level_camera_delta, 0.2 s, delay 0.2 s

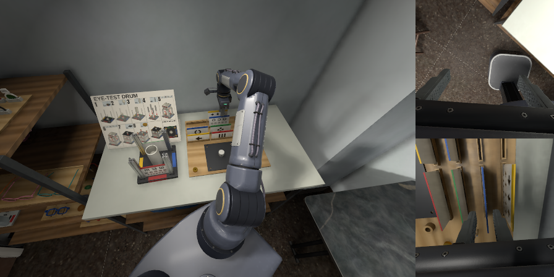R 82 631 688, 0 100 0, -14 0 99, 26. L -548 428 36, 0 100 0, 74 0 67, 110. Base. Head -42 52. Camera 1601, 0 79 61, 100 0 0

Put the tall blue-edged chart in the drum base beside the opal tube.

R500502500501500500500 L500500500 B500500500
